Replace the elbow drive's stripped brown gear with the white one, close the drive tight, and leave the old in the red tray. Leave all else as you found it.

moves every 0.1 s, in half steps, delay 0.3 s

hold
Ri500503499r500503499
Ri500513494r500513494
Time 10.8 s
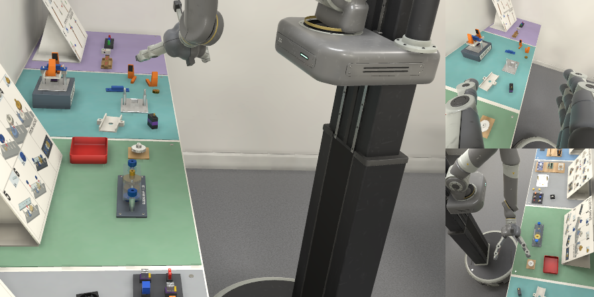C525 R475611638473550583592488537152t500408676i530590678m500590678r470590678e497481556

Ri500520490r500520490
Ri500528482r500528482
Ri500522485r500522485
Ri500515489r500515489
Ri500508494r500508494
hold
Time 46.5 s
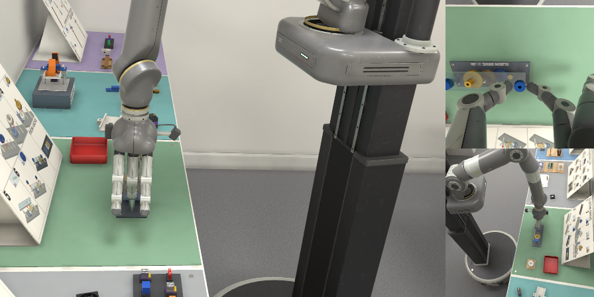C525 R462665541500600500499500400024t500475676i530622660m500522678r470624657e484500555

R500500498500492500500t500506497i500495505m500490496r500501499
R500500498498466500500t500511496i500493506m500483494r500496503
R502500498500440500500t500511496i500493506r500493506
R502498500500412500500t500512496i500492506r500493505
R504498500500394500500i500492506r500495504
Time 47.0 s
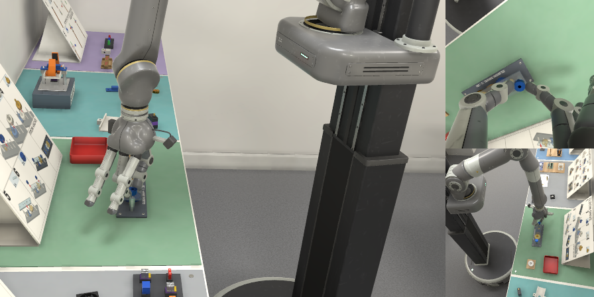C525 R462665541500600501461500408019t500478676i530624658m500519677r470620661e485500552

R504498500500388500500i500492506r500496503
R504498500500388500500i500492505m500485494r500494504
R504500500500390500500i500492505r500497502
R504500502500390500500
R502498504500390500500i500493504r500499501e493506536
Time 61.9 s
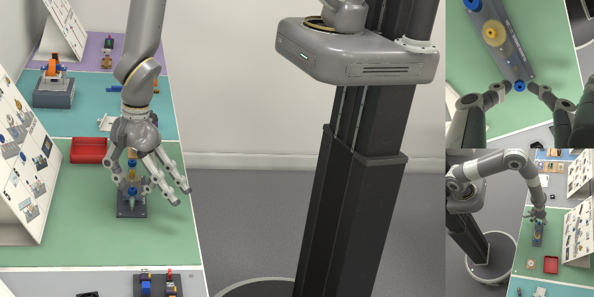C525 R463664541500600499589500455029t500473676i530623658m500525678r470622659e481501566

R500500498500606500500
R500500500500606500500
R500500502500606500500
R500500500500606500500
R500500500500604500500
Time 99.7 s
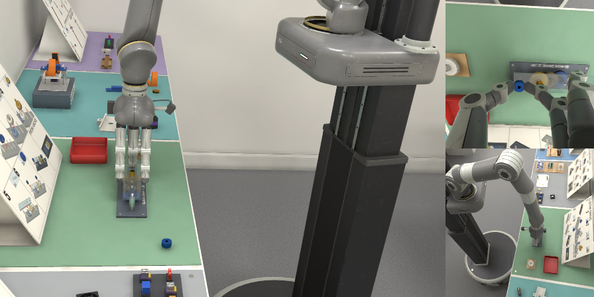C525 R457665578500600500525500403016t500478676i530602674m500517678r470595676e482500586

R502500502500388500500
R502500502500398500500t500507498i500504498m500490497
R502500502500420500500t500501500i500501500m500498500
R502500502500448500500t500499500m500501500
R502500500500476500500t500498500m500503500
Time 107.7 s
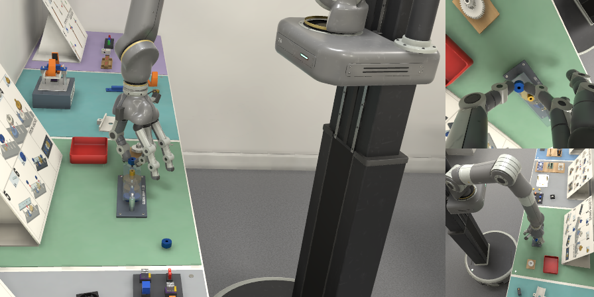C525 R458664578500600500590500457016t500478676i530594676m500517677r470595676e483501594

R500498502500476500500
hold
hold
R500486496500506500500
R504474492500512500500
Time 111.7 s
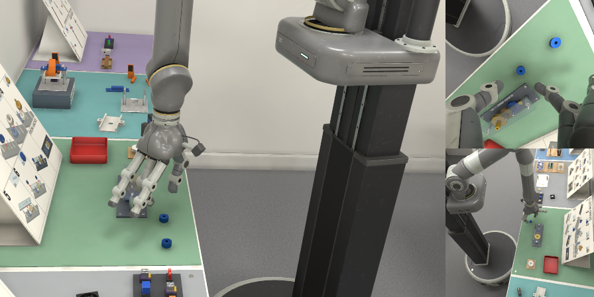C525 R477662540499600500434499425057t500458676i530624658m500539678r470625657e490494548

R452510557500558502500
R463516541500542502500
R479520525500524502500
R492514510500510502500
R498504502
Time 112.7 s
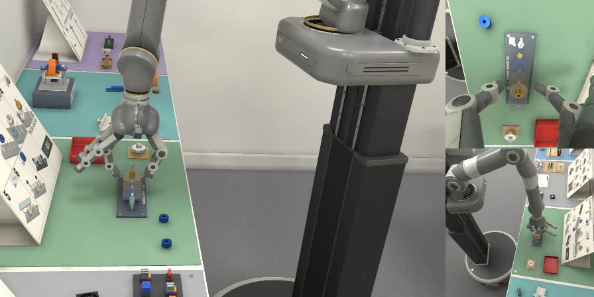C525 R460664560498600499401497486056t500459676i530625657m500539678r470625657e484498562

R500522500m500495500
R500512500t500505500m500495500
Rt500505500m500496500
Rt500505500m500496500
Rt500505500m500496500
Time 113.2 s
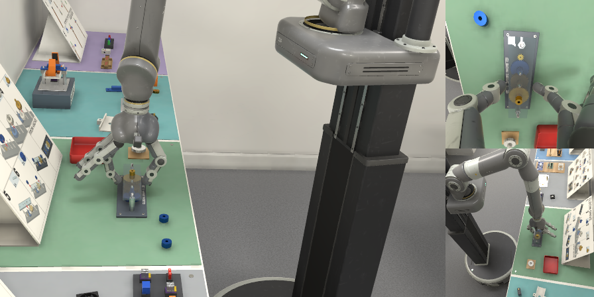C525 R460669560498600499401498485049t500463676i530625657m500535678r470625657e481503562

Rt500499500m500500501
Rt500506498i500497502m500490497r500498501
Rt500514496i500493506m500479493r500495504
Rt500520494i500493506m500471489r500493506
R500498500i500492506r500492506
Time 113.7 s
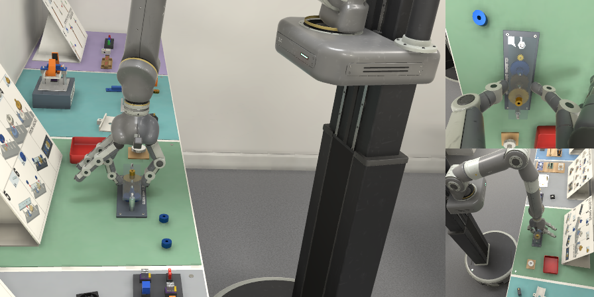C525 R460670560497600499401497485042t500466676i530625657m500532678r470624657e481504562

R500490500t500520494i500492506m500472490r500492506
R500482500i500492506r500492506
R500478500i500492505r500492505
R500478500i500492505r500492505
R500480500i500492505r500492505
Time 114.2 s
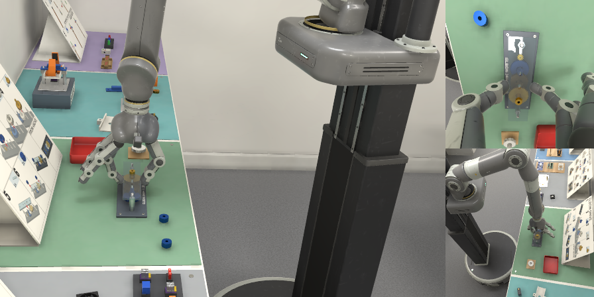C525 R460668560498600499401497485038t500468676i530614665m500529677r470614665e481503562

R500482500i500492505r500492505
R500488500i500492504r500492505
hold
Ri500495502r500496502
Ri500496502
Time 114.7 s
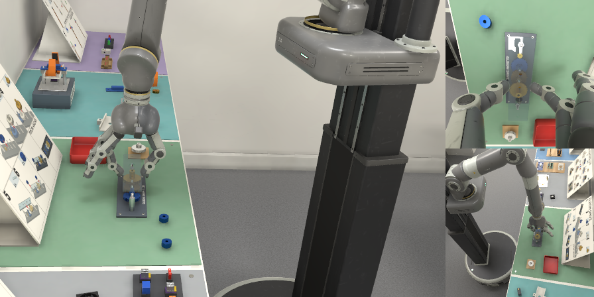C525 R460663560497600499401497485038t500468676i530601674m500529677r470601674e484497562

R500498498
R508488488
R517478475r500499500
R533480451
R546488429498498498500
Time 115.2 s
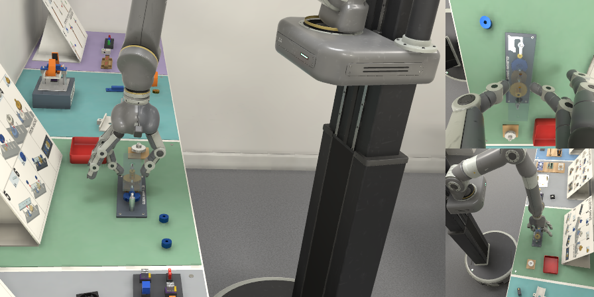C525 R460662559498600499401497485038t500469676i530595676m500529677r470597676e485496561

R554496414496498498500r500498500
R559500408
R561506408496498500500
R557514410496498500500
R546540431
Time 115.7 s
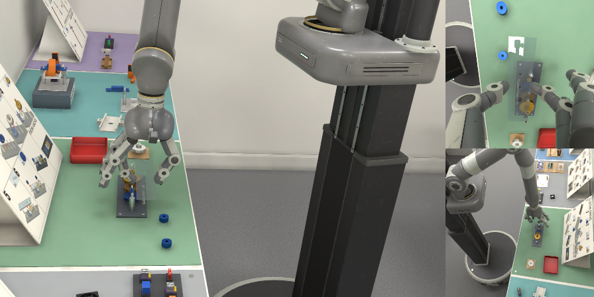C525 R473659539498600497401498485038t500469676i530594677m500529677r470594676e491492547

R531564453
R515564474498500498500
R504550490
R500532500
R500520502498500502500t500514496m500478494
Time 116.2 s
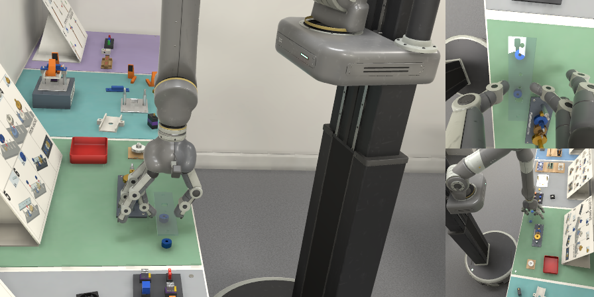C525 R484669522499600496401498484038t500469676i530594677m500529677r470594676e492500535

R500510500t500505499m500492499
R500504500t500499500m500501500
Rt500498500m500502500
Rt500497500m500503499
Rt500496500m500503500
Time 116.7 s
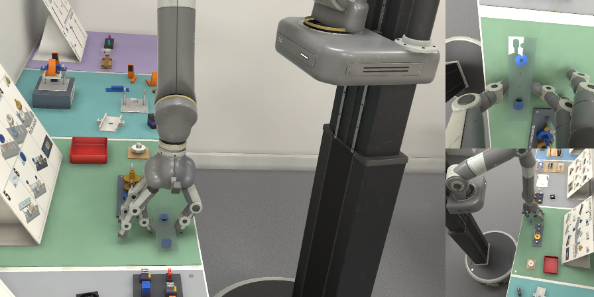C525 R484676522498600495401497484040t500468676i530594677m500531678r470594676e488509534

Rt500493500i500515492m500505500r500513493
Rt500495500i500520489r500517491
Ri500523485r500522488
R500496500t500505500i500519486m500496500r500521486
R500480500t500512500m500489500
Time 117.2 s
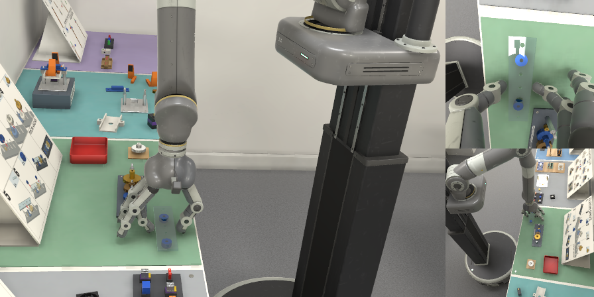C525 R484676522498600495401497484050t500463676i530601673m500535678r470600673e488509535

R498460502m500489500r500507494
R494438510t500502500m500498500
R489424524502500500500t500508498i500497502m500489497r500501499
R471436551t500501500i500501499m500498500r500501498
R456458577502500500500t500509498i500497502m500488497r500499501
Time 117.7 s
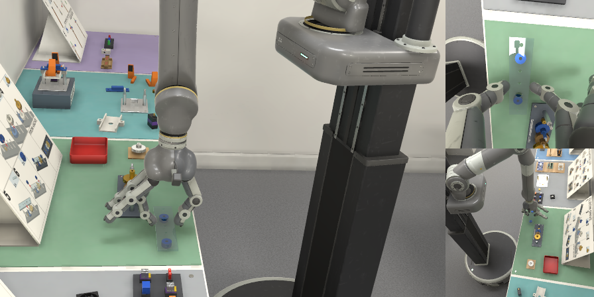C525 R483668523498600495401497484033t500471676i530624658m500527678r470623658e491501536

R447480594502502500500t500501501i500503498m500501502r500502498
R445494600504502500500t500504499i500500501m500494499r500500501
R447498600t500510497i500495504m500485495r500496504
R447500596502500502500t500499501i500500499m500503501r500501499
R449506590504502502500i500502498m500507502
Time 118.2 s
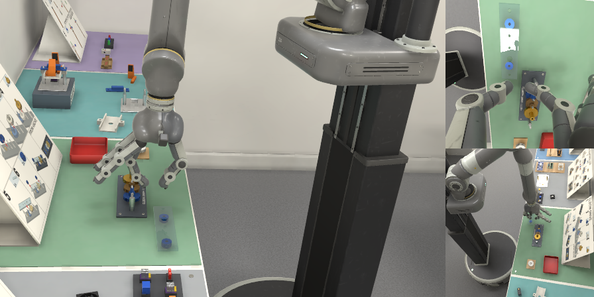C525 R473658541497600496401497485022t500475675i530624658m500521677r470624657e491491548

R456510577504502502500
R471516553
R485520528
R492514512
hold
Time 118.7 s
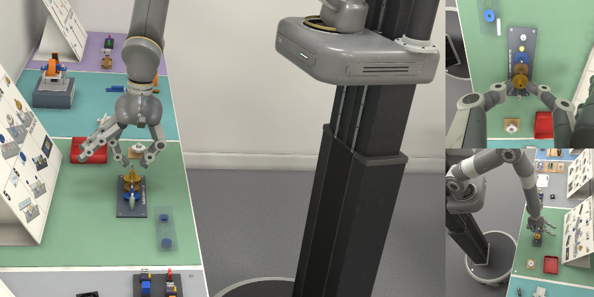C525 R459659565496600499401496485024t500475676i530625657m500523678r470624657e486493566

hold
hold
R500512500
R500524500t500504500m500497500
R500528500t500505500m500496500
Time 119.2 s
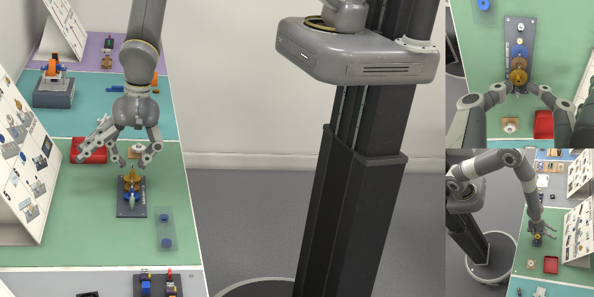C525 R458661567496600499401496485026t500475676i530625657m500523678r470624657e484496569

R500524500t500505500
R500512500t500505500m500496500
Rt500505500m500496500
R500500500t500505500m500496500
Rt500499500m500496501
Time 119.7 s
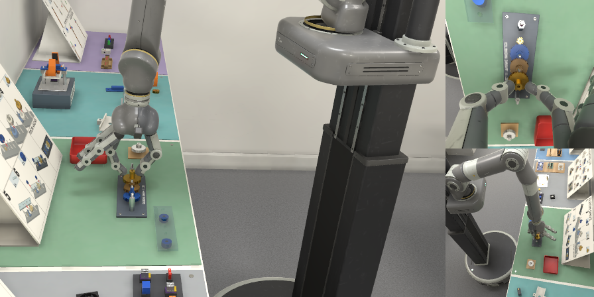C525 R458667567496600499401496485017t500479676i530625657m500520678r470624657e481501569

Rt500499499m500496500
Rm500495500
Rm500498500
Rt500506499i500498502m500494498r500499501
R502498500t500511497i500493506m500488495r500495504
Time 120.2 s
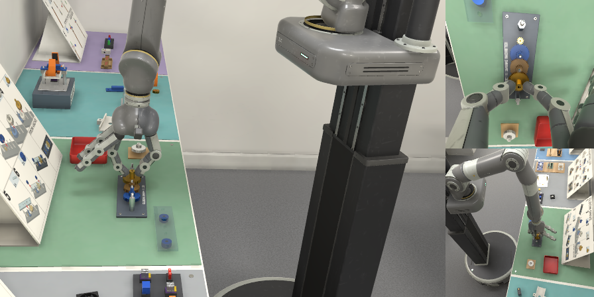C525 R458667567496600499401496485012t500479676i530625657m500515678r470624657e481501569

R502486500t500514495i500493506m500483492r500493506
R500474500i500492506r500493506
R500466500i500492506m500482492r500492506
R502464502500502500500t500511496i500492506r500492506
R518468511500516500500i500492505r500492506
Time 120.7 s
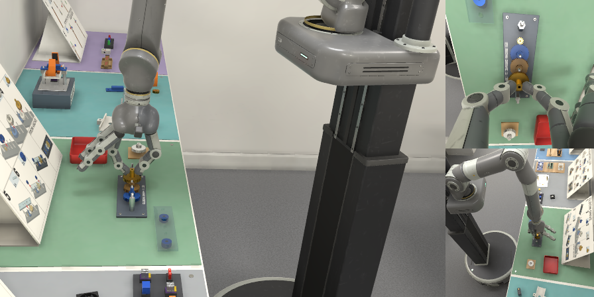C525 R458665567496600499401496485008t500482676i530619662m500514678r470619661e481500569

R535474525500532500500i500492505r500492505
R553484541500548500500i500492505r500493505
R567500548500560500500i500492505r500496503
R567532546500558500500i500492505r500496502
R555558538500546498500i500494503r500501499e472552567
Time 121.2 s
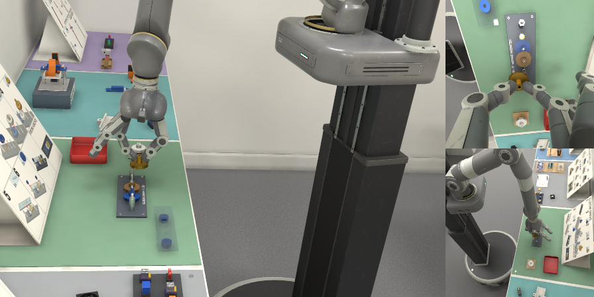C525 R464657571495600500400495503008t500482676i530607670m500514678r470608670e486492570

R533564523500528498500e470562557
R514556512500512500500e475558533
R504540502i500497501
R502526498t500508497i500498501m500486494r500504497
R500512500t500503499i500499500m500495498r500501499
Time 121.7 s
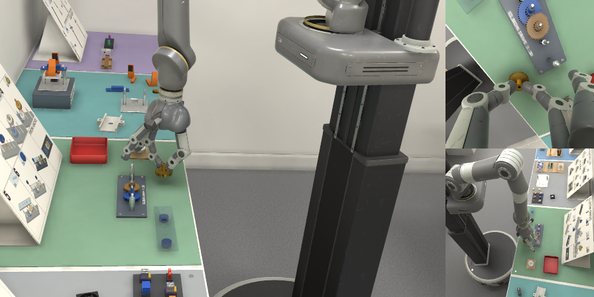C525 R477671582496600502410496544008t500482676i530598675m500514678r470602674e480503586

R498504500t500499500i500502499m500501500r500501500
Rt500498500m500502500r500502499
Rt500497500m500503500
Rt500496500m500504500
Rt500493500i500513493m500508500r500511493
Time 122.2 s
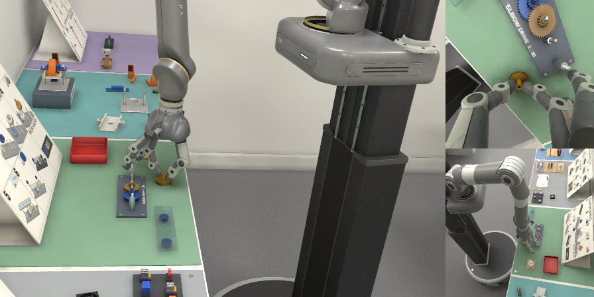C525 R478674582496600502410496544011t500481676i530597675m500515678r470600675e479507586

Rt500495500i500519489r500516489
Rt500497500i500519488m500504500r500513491
R500498500t500498500i500514490m500503500
R500482500t500490500i500509492m500510500r500505496
R498466496500498500500t500487500i500507494m500513500r500505495
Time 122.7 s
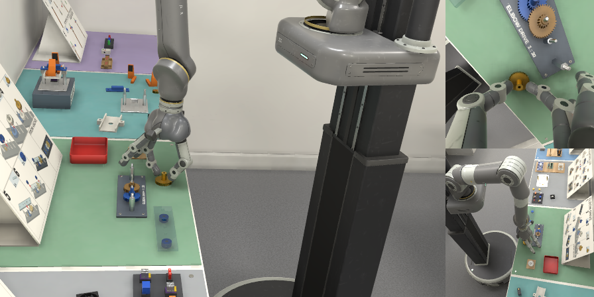C525 R478674581496600502410496544026t500474676i530614666m500523678r470614666e479507586

R483454480500486500500r500505496
R469454463500470500500i500505496r500505496
R450468443500454498500
R440488432500444498500i500502498r500505496
R440502434500446498500r500504496
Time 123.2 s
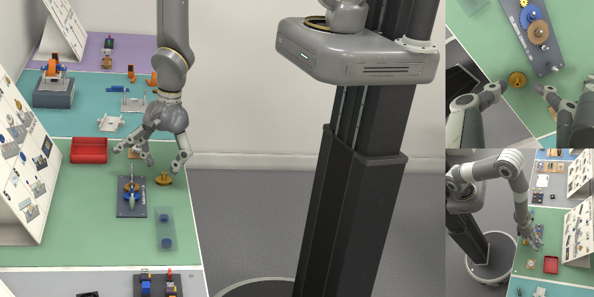C525 R474665577495600501406495533050t500462676i530623659m500536678r470619662e483497579

R450510443500454498500
R467516463500468500500r500503497
R483520480500484500500r500505496
R494512492500494500500
Rr500503497
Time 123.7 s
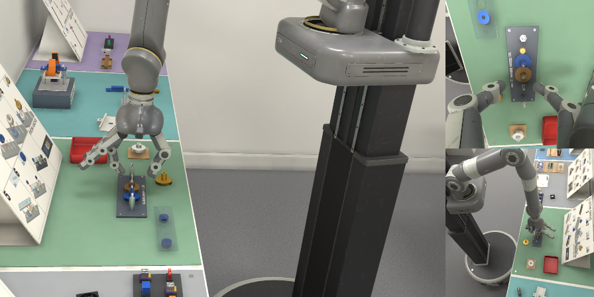C525 R461665562497600500401497490052t500461676i530625657m500536678r470621660e483499564

R500500502
hold
hold
hold
R500510500
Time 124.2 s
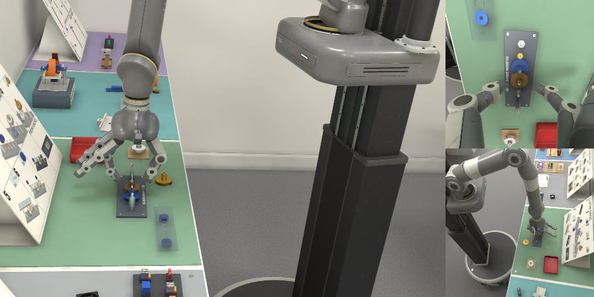C525 R459667560497600500401497485052t500461676i530625657m500536678r470625657e482501561

R500518500
R500522500
R500522500t500505500m500495500
R502520500m500494500
R500516500t500505500
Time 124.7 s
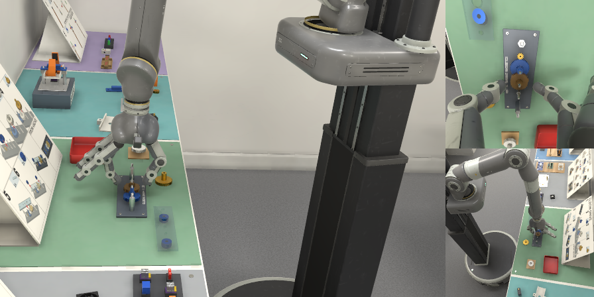C525 R459670560497600500401497486052t500461676i530625657m500536678r470625657e481503562

R500510500t500505500m500494500
Rt500505500m500494500
Rt500505500m500494500
Rt500501500m500498500
Rt500504499i500498502m500493498r500498502
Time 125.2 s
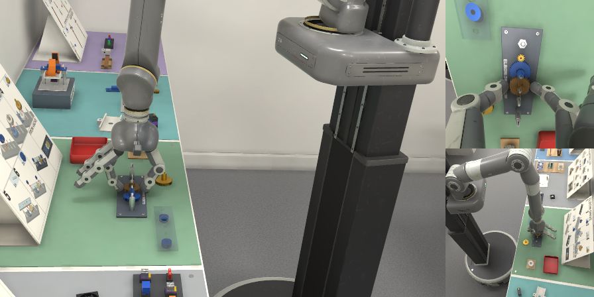C525 R459674560497600500401497486038t500468676i530625657m500529679r470625657e479508562

Rt500507498i500493506m500488496r500493506
Rt500510497m500484494
Ri500493506m500485495r500492506
R500498500t500511497i500492506m500484495r500492506
R500486500i500492506r500492506
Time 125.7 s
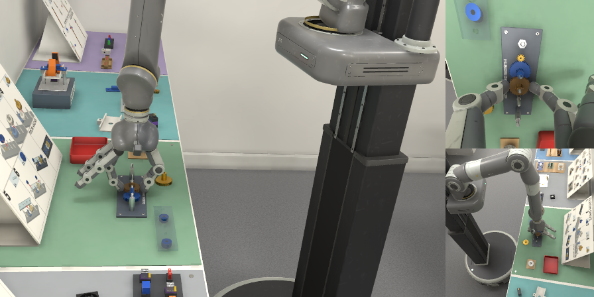C525 R459674560497600500401497486034t500469676i530620661m500527678r470620661e479508562

R500474500i500492506r500492505
R500468500i500492505r500492505
R500466500i500493504r500492505
R498466502i500497502r500492505
R492468510498504502500i500495502r500492505
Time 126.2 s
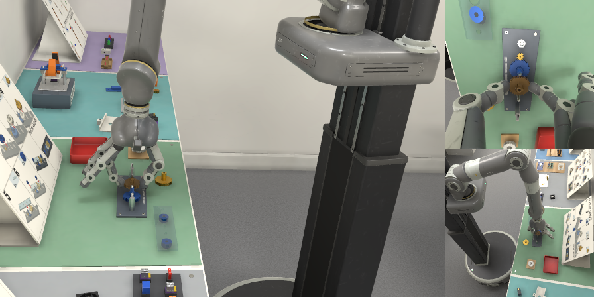C525 R459670560497600500401497486034t500469676i530611668m500526678r470609668e480505562

R477474533496514504500
R462482555494524504500
R448490570490532506500i500495503
R440496580486536508500i500493503
R436500586486538506500
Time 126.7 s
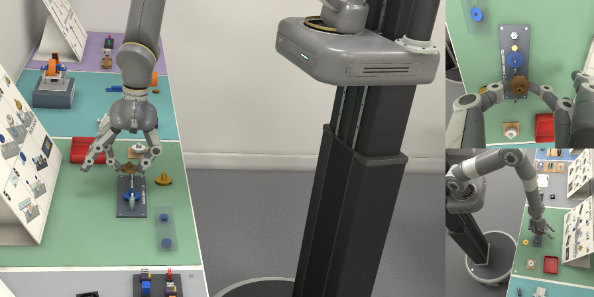C525 R454662567494600498400494496034t500469676i530601673m500526678r470599675e483497570

R438500586486538506500i500497501
R438500584486538506500
R436500586484538506500
R438502586484538504500
R440504584484538504500
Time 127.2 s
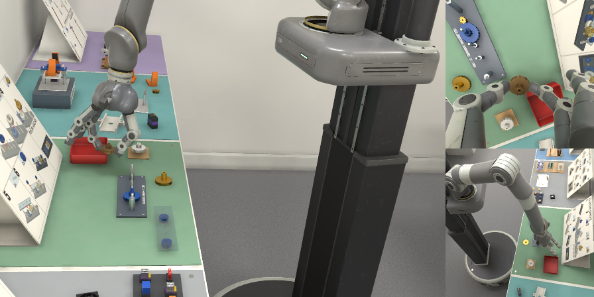C525 R437661590486598489406490533034t500469676i530595676m500526678r470598675e483501597

R448514569486532504500
R458526557488526502500
R473532537492516502500
R488530514498506502500
R498516502500502502500
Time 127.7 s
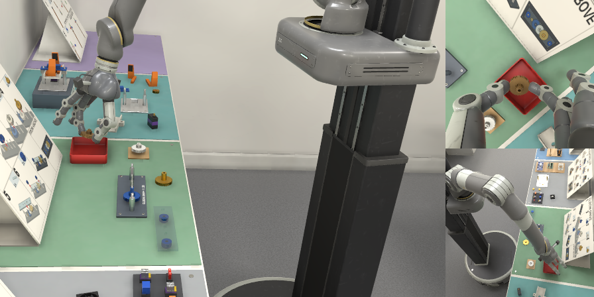C525 R422664609479596482420494560034t500469676i530595676m500526678r470598675e484510612

hold
hold
R500500500
hold
R506508502500504500500
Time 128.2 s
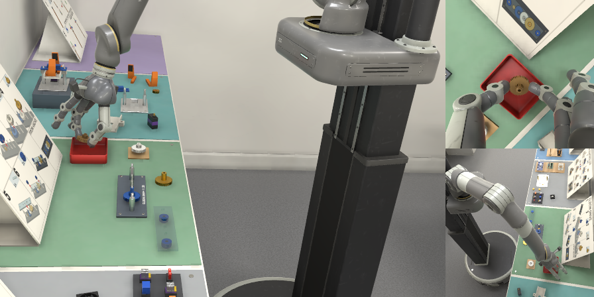C525 R420669612478595480424495564034t500469676i530595676m500526678r470598675e484517617

R512516504500508500500
R510522502500508500500
R506524502
R502524502
R500518500t500508498i500499500m500489497
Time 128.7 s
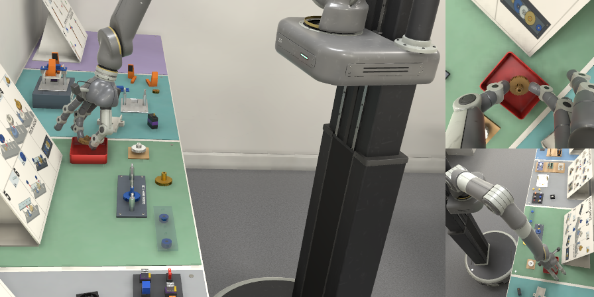C525 R421672613477595481427495568034t500469676i530595676m500526678r470598675e484519618

R500512500t500503499i500499500m500496499
Rt500499500i500501500m500501500
Rt500497500i500501500m500502500
Rt500496500m500503500
Rt500496500
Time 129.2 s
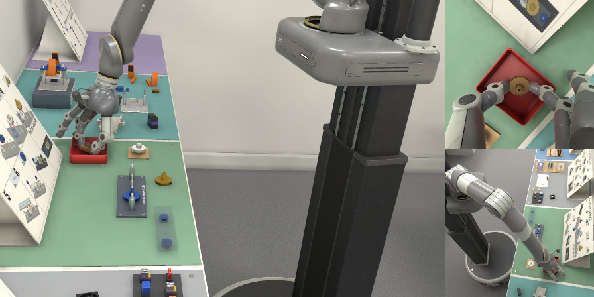C525 R421676613477595481427496568035t500469676i530594676m500528678r470598675e483522619

Rt500496500
Rt500496501
R502500498t500493501i500503498m500504500r500503498
R502486498t500491501i500516491m500506500r500514491
R504468500502502500500t500491501i500520489r500516490
